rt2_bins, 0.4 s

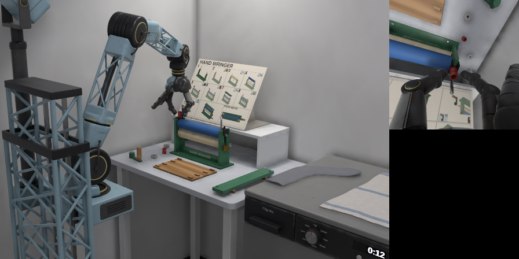R 700 182 202, 11 8 -99, -24 97 5, 30, tips 0 -28 176, 30 122 159, 0 26 178, -30 124 158. Camera -938 -1503 754, 69 67 -26, 70 -72 0

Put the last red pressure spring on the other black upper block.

0 125 129 162 128 128 127 201 128 127 128 128 128 128 128 129 128 128 127 128
